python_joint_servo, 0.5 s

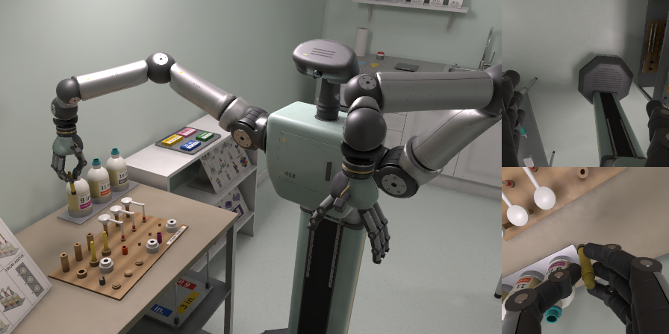R joints -18 120 -10 69 -69 37 91, 401 -723 235, 4 -1 -100, 98 -19 5, 9, tips 0 -12 144, 23 7 145, 0 14 147, -23 7 145. L joints 163 34 -133 113 -78 54 -119, 425 233 421, 0 0 -100, 0 -100 0, 126, tips 0 76 145, 23 -74 147, 0 -74 147, -23 -74 147. Torso joints 715. Base. Camera 1174 481 940, -75 -49 -44, -56 82 5
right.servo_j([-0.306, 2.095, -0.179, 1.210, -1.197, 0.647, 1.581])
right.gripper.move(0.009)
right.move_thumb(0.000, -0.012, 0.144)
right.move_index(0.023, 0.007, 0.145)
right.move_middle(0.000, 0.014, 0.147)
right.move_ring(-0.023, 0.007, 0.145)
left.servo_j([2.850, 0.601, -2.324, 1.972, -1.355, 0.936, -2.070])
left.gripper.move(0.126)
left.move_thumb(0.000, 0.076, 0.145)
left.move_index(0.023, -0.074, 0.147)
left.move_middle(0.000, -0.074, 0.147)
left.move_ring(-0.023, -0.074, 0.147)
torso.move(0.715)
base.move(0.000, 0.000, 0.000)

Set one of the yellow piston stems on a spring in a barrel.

right.servo_j([-0.403, 2.127, -0.379, 0.867, -1.191, 0.924, 1.279])
right.gripper.move(0.000)
right.move_thumb(0.000, -0.007, 0.142)
right.move_index(0.023, 0.008, 0.145)
right.move_middle(0.000, 0.005, 0.144)
right.move_ring(-0.023, 0.008, 0.145)
left.servo_j([2.849, 0.601, -2.325, 1.972, -1.354, 0.935, -2.070])
